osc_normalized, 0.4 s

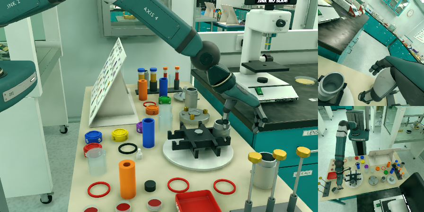R 786 -21 122, 1 6 -100, 99 -14 1, 65, tips 15 7 124, 21 87 126, 4 86 125. Base. Camera 554 -738 485, 0 92 -39, 100 0 0

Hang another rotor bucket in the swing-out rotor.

[0.212, -0.466, -0.039, -0.081, 0.024, -0.039, -0.33, 0.000, 0.000, 0.000, 0.000, 0.000, 0.000, 0.000, 0.000, 0.000, 0.000, 0.000, 0.000]
